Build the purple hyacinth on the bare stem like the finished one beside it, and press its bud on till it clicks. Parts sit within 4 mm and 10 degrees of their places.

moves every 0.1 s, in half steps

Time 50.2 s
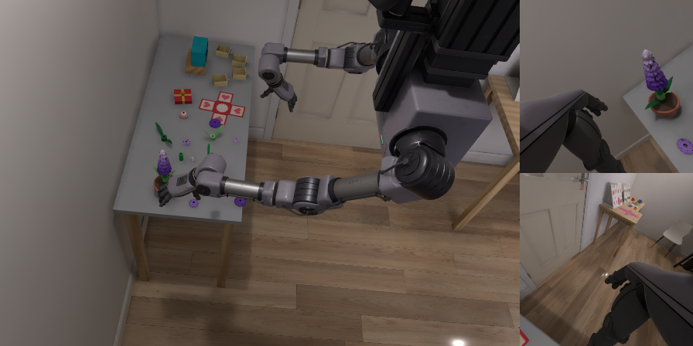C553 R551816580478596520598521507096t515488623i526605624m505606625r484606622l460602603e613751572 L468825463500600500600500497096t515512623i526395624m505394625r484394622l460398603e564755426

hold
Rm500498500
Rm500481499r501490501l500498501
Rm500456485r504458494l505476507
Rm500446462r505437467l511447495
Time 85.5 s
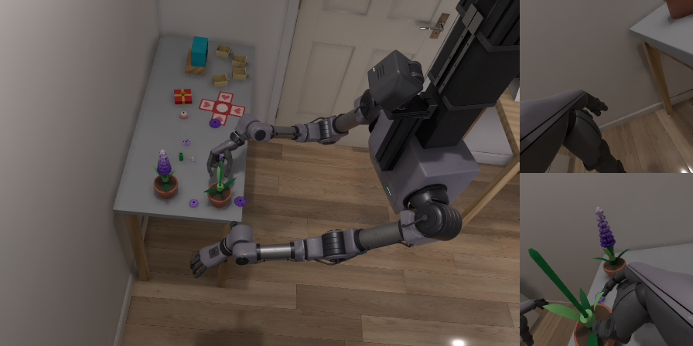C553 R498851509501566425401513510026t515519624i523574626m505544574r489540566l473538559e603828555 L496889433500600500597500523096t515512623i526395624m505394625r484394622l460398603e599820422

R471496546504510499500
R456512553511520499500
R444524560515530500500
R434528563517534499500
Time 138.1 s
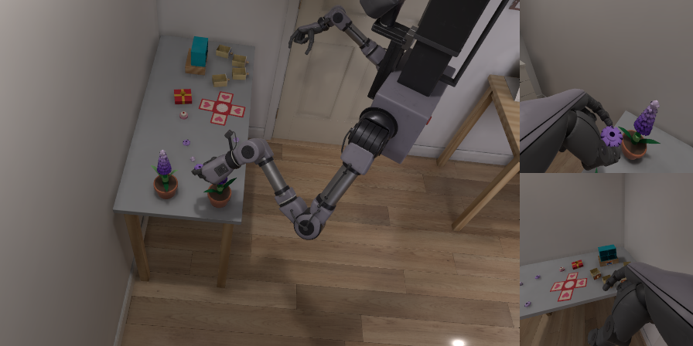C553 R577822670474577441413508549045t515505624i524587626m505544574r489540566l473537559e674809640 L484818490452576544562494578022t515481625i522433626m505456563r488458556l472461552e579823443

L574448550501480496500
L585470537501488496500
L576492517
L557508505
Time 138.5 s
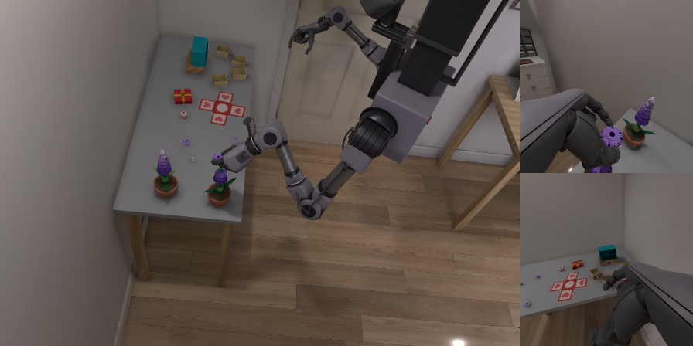C553 R578822670474577441413508549045t515505624i524587626m505544574r489540566l473537559e674809640 L500813496450577540555493583022t515481625i522433626m505456563r488458556l472461552e585834470

L529510501
L510506501
L499502502500502500500
L499500502
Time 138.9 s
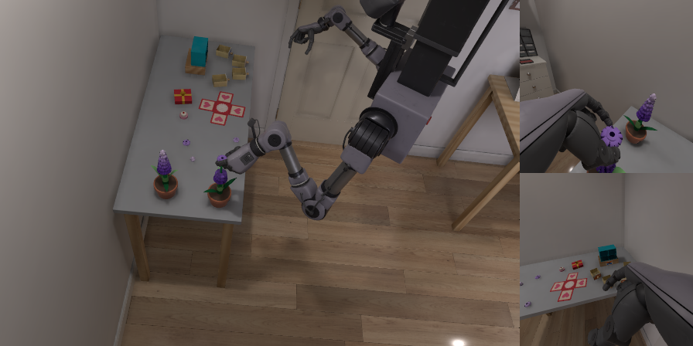C553 R577822670474577441413508549045t515505624i524587626m505544574r489540566l473537559e674809640 L502814496450577541556493583022t515481625i522433626m505456563r488458556l472461552e589835471

L499502502
L499508502
L497516501
L497522501
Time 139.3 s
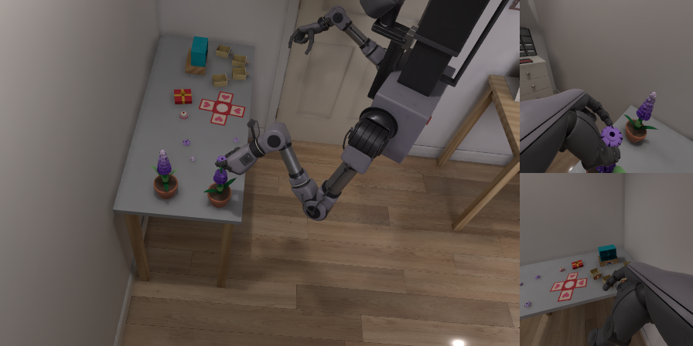C553 R578822670474577441413508549045t515505624i524587626m505544574r489540566l473537559e674809640 L502815496450577541556493582022t515481625i522433626m505456563r488458556l472461552e590835470

L498526499
L500536500
L500546500
L502552501
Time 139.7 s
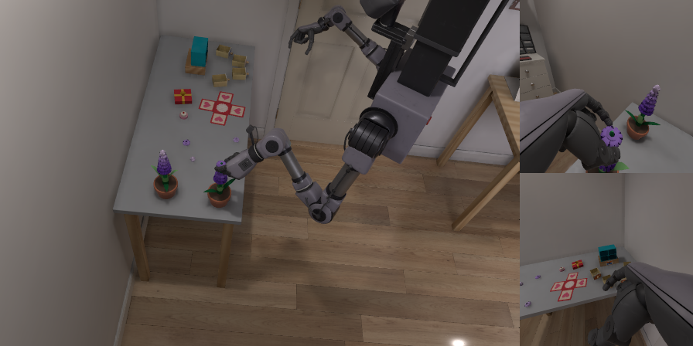C553 R578822670474577441413508549045t515505624i524587626m505544574r489540566l473537559e674809640 L502822496450577541556493582022t515481625i522433626m505456563r488458556l472461552e596836468

L500550500
L500538500
L500526500
hold
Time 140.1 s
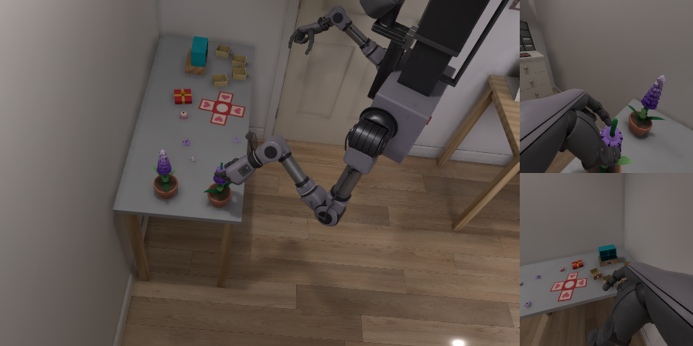C553 R578822670474577441413508549045t515505624i524587626m505544574r489540566l473537559e674809640 L502830496450577541556493582022t515481625i522433626m505456563r488458556l472461552e601837466

L500504500
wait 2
Lt501494499i499506498
L500498500t500499500i500501500
Lt500501500i500499500
hold
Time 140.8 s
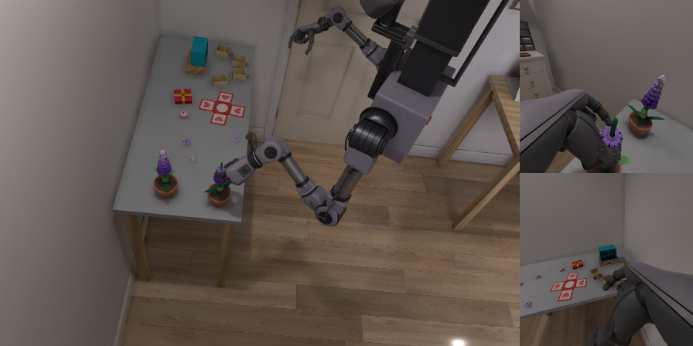C553 R578822670474577441413508549045t515505624i524587626m505544574r489540566l473537559e674809640 L502831496450577541556493582024t514483625i522432626m505456563r488458556l472461552e602837466

Lt500501500i500499500
L502496501i500499500
L508482500t500505500i500495500m500500501
L515466500t501507500i501490500m500501505r500501505l500501504
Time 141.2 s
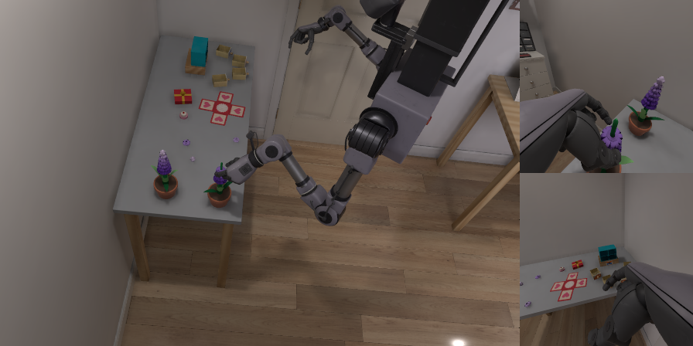C553 R578822670474577441413508549045t515505624i524587626m505544574r489540566l473537559e674809640 L503828496450577541556493582030t514486625i523427626m505456564r488458556l472461552e601837467

L513456500t501507500i501489500m500500506r500502506l500502505
L503452503500502500500t501503500m500500506r500502506l500502505
L476444516500510500500i500497500m500500506r500501505l500501504
L451436531500518500500t500498500
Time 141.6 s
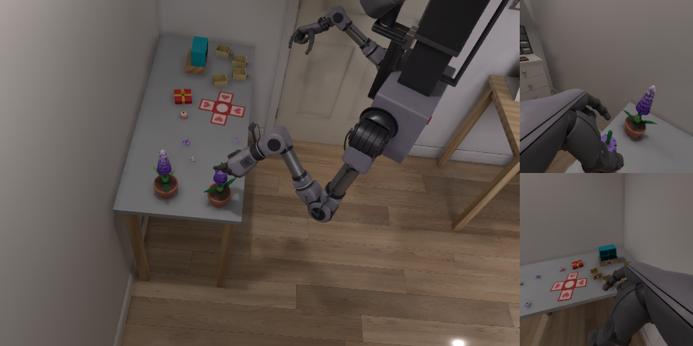C553 R578822670474577441413508549045t515505624i524587626m505544574r489540566l473537559e674809640 L501818498452577543560492580038t515490625i524418626m505457572r489460564l473463558e595836470

L428444549500526500500m500500503
L423466566500532500500r500500501
L425498579500534500500
L434522586500532500500
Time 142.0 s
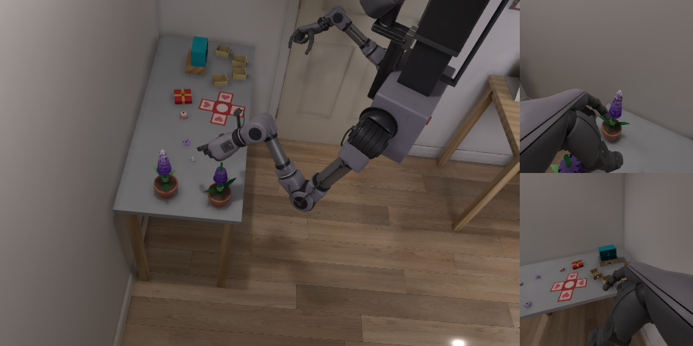C553 R577822670474577441413508549045t515505624i524587626m505544574r489540566l473537559e674809640 L486813512463577552576492565037t515489625i524418626m505456574r489460566l473463559e578832477

L439544588499532502500l500500501
L448556587501530503500
L453570584501528503500
L459574579500526500500
